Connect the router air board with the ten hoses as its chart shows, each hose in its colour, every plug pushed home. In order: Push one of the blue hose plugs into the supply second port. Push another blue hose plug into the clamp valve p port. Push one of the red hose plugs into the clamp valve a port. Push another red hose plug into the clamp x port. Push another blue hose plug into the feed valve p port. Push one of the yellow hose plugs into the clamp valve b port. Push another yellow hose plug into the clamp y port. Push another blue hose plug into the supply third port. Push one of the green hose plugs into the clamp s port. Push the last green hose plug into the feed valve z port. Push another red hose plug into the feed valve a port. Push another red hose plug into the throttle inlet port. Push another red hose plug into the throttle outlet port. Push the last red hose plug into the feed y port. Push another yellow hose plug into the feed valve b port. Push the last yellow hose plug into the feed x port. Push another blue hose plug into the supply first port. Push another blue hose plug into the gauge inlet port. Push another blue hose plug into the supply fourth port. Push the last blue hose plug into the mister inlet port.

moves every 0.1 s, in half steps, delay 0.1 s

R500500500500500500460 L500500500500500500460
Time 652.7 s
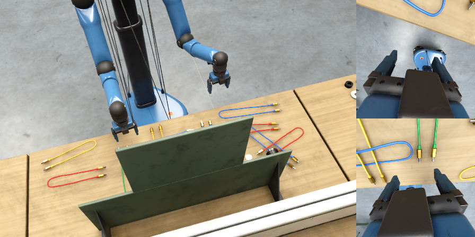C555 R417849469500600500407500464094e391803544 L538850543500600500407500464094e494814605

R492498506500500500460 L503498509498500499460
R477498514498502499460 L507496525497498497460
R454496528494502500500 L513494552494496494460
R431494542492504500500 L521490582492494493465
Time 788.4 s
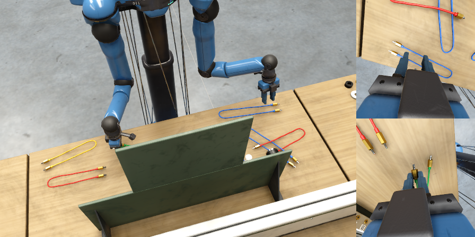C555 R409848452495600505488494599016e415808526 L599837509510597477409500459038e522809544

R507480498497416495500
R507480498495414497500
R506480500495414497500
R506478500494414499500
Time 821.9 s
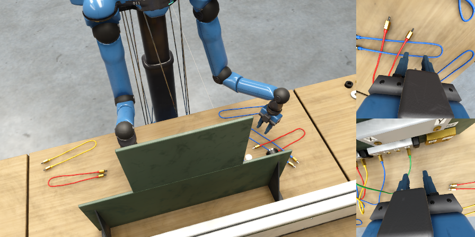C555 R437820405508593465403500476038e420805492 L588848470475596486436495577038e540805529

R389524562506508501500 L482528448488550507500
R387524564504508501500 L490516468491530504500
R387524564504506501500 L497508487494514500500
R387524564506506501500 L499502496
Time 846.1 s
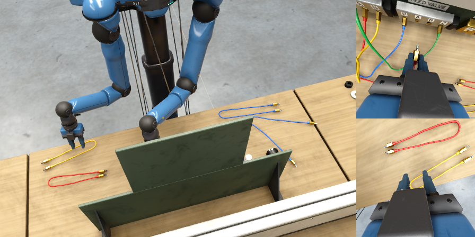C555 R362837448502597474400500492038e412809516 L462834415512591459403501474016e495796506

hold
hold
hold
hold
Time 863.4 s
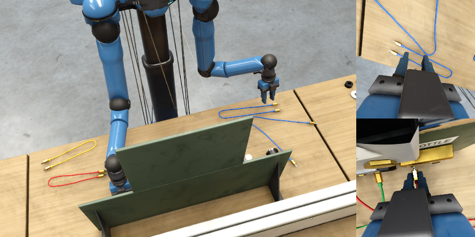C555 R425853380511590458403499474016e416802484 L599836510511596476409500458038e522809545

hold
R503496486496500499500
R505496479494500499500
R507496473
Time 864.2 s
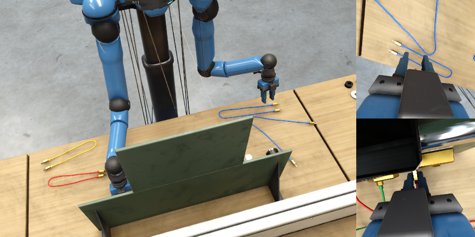C555 R425853378511590459403500474016e416801482 L599836510511596476409500458038e522809545

R506494475
R504496483494500499500
R502498490496500499500
R502498492498500500500
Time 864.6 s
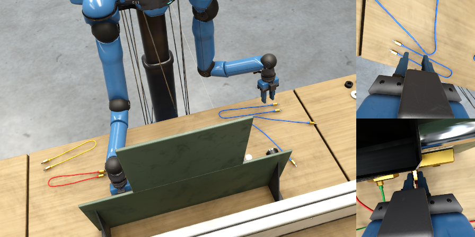C555 R425853378511590459403500474016e416801482 L599836510511596476409500458038e522809545

hold
hold
hold
R501498496
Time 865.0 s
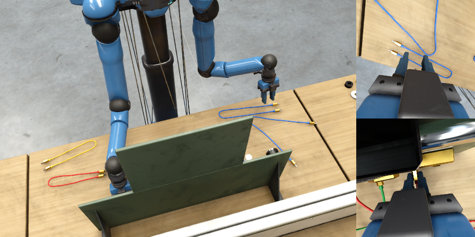C555 R425853378511590459403499474016e416801482 L599836510511596476409500458038e522809544

R500498502500500500500
R501498504
hold
hold
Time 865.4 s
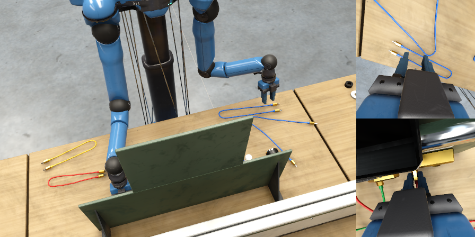C555 R425853378510590459403499474016e416802483 L599837509511597476409500458038e522809544

hold
R500498500
R501500496500500498511
R501500494
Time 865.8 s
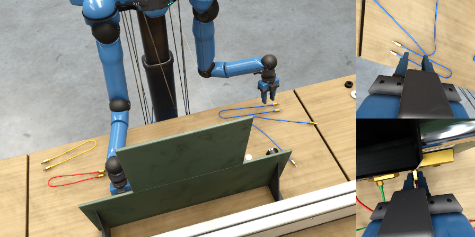C555 R425853378510590459403499474016e416801483 L599837509511597476409500458038e522809544

hold
R501500496
R500500500
R499492506
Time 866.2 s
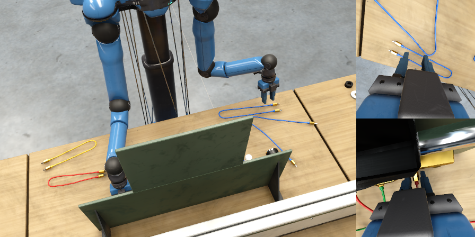C555 R425853378511590459403500474027e416801482 L599837509511597476409500458038e522809545

R497484514
R494468525
R491456537
R485448552500498502500
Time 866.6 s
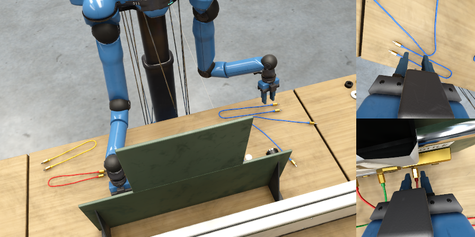C555 R425849380511590458403500474027e416802485 L599837509511597476409500458038e522809544

R480444563500494502511
R471454565503480505500
R460470560506464510500
R452486552507446514500
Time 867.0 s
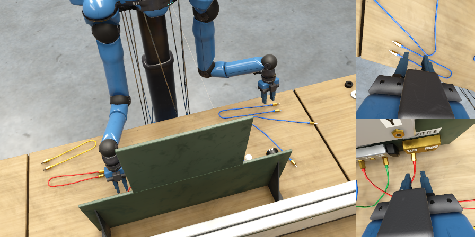C555 R420838393512591459405498468027e414805494 L599837509511597476409500458038e522809544

R445498546506430516500
R442502543507424514500
R440502542505424512500
R442504543502424509500
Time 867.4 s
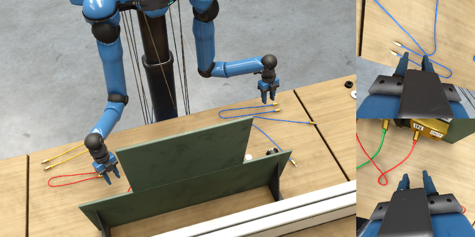C555 R407836405520594473437491423038e409806495 L599837509511597476409500458038e522809544

R441506545502426507500
R443518543503430503500
R446536542504436499500
R448558540507444498500
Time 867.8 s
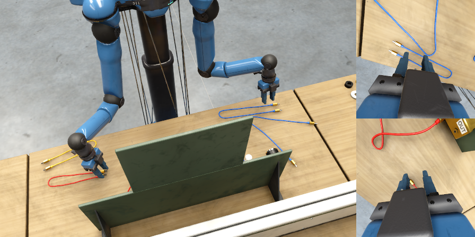C555 R396838413527595486481491402038e406805494 L599837509511597476409500458038e522809544

R454568536507452496500
R467554525507468496500
R481534516505482497500
R492516508502490499500
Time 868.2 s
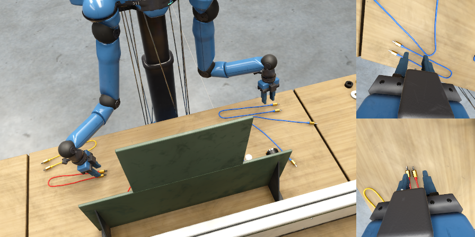C555 R386851421533594501516496401038e401804492 L599837509511597476409500458038e522809545

R497506503500496500500
R500500502
hold
hold
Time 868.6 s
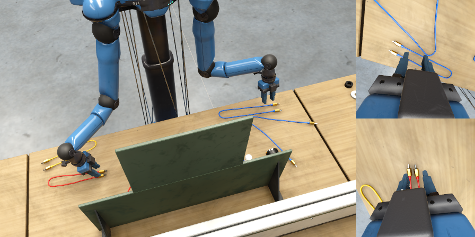C555 R385853422534594504521496402038e401804491 L599837509511597476409500458038e522809544

hold
R499510498502500500485
R499522496502502499500
R500532494504502499500
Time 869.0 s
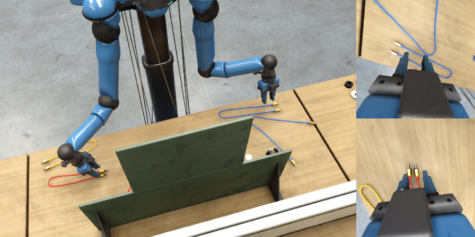C555 R385855422534594504521497402038e401803491 L599837509511597476409500458038e522809544

R500540494504502499500
R500540494
R499534498502500500500
R498522500
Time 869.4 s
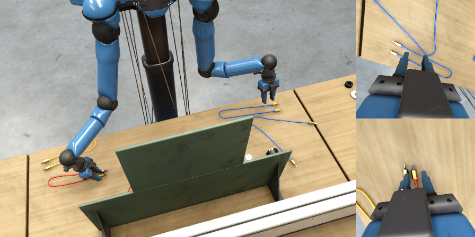C555 R385863420535593507519500402025e400802488 L599837509511597476409500458038e522809545

R501518502500500500478
R499508504
R498504508
hold
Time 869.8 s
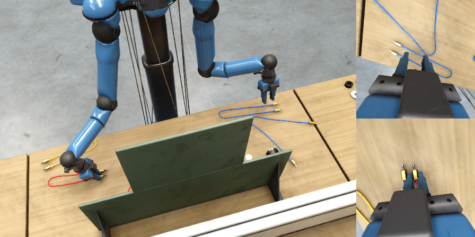C555 R385865421535593507520500402016e399802488 L599837509511597476409500458038e522809545

hold
hold
R500492502
R500476498500502500500
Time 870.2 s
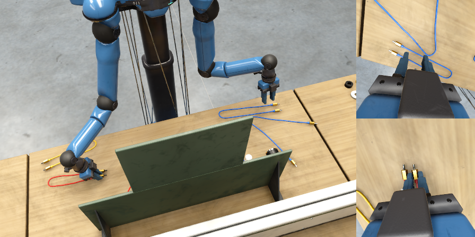C555 R384865421535593507520500402016e399802488 L599837509511597476409500458038e522809545

R506454493500510502500
R513436491500522506500
R522424485502542509500
R530420481504560509500
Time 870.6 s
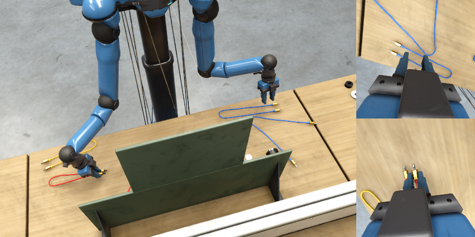C555 R386854419532595502507500400016e401803490 L599836509511597476409500458038e522809544

R535424476502570509500
R538432475500576508500
R538456475499578504500
R538478475496576499500
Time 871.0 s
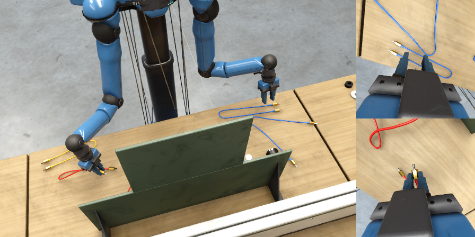C555 R394838414522597488454499411016e405805493 L599837509511597476409500458038e522809545

R538492475495576497500
R536498474493576496500
R534506472491570494500
R532512463491560494500
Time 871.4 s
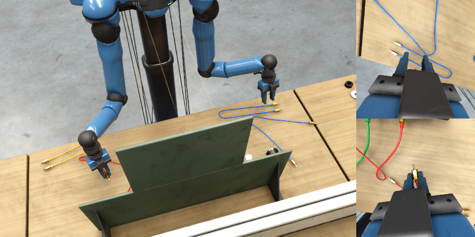C555 R402837408513595473413498451016e410806498 L599837509511597476409500458038e522809544

R529528450495538495500
R525542436497520495500
R520548431
R517544432
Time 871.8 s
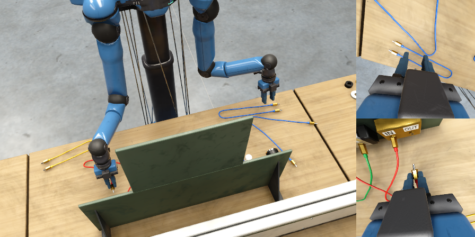C555 R408844397509594467403500474016e412806495 L599837509511597476409500458038e522809545

R515536442
R511526455
R507514473
R503506486
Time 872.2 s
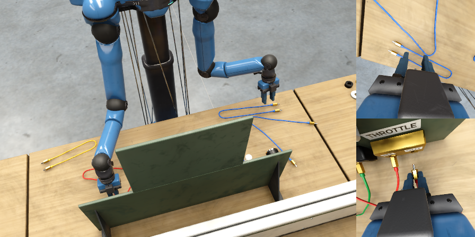C555 R411852385509594467403500474016e412802485 L599837509511597476409500458038e522809544

R501502494
hold
R500500498
hold
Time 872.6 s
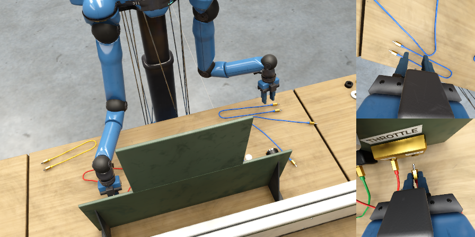C555 R412852384509594467403500474016e412801483 L599837509511597476409500458038e522809545

hold
hold
hold
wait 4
R496498493
